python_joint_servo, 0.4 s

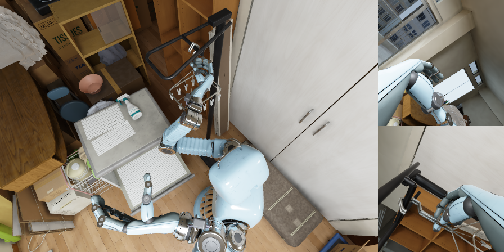R joints 80 16 20 132 92 82 -114, 255 -445 1563, 69 -71 14, -72 -70 0, 12, tips 17 75 127, 25 103 127, 6 103 127, -11 104 123, -27 106 106. L joints 119 76 -30 119 -111 94 -26, 371 99 1680, 52 -85 9, -86 -52 2, 108, tips 16 -23 126, 25 -155 127, 6 -155 127, -11 -156 122, -28 -156 103. Torso joints 479. Camera 174 154 2193, 10 -44 -89, -99 -14 -4
right.servo_j([1.398, 0.273, 0.346, 2.310, 1.609, 1.435, -1.998])
right.gripper.move(0.012)
right.move_thumb(0.017, 0.075, 0.127)
right.move_index(0.025, 0.103, 0.127)
right.move_middle(0.006, 0.103, 0.127)
right.move_ring(-0.011, 0.104, 0.123)
right.move_little(-0.027, 0.106, 0.106)
left.servo_j([2.084, 1.324, -0.529, 2.085, -1.945, 1.633, -0.448])
left.gripper.move(0.108)
left.move_thumb(0.016, -0.023, 0.126)
left.move_index(0.025, -0.155, 0.127)
left.move_middle(0.006, -0.155, 0.127)
left.move_ring(-0.011, -0.156, 0.122)
left.move_little(-0.028, -0.156, 0.103)
torso.move(0.479)

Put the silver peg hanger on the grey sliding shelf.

right.gripper.move(0.000)
right.move_thumb(0.016, 0.080, 0.126)
right.move_index(0.025, 0.094, 0.127)
right.move_middle(0.006, 0.095, 0.127)
right.move_ring(-0.011, 0.096, 0.123)
right.move_little(-0.027, 0.098, 0.106)
